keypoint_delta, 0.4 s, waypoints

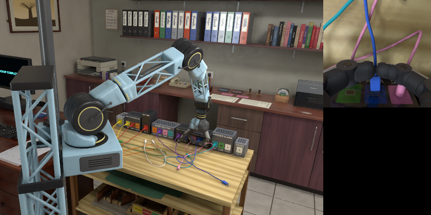R 247 723 1528, -4 100 4, -91 -6 41, 0, tips 0 -15 158, 30 107 170, 0 8 160, -30 107 170. Base. Camera 1565, 1 31 95, 100 -4 0

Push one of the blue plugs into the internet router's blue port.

R502500506500499497500499497t500502499i500497502m500495498r500496502 B500500500
